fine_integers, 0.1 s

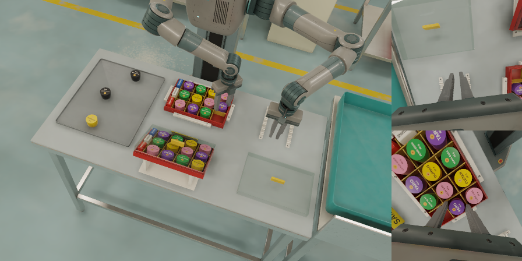R 480 191 41, 0 0 -100, -76 66 0, 56. L 596 447 102, 0 0 -100, 2 -100 0, 17. Base. Camera 1521 318 1277, -57 -13 -81, -33 94 8
48006,19132,4063,-13043,28576,19,5596,59555,44727,10194,31385,373,35,1687,0,0,0

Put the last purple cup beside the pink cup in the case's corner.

47975,19142,4205,-13047,28566,9,6096,59556,44732,10199,31384,371,35,1687,0,-3,2
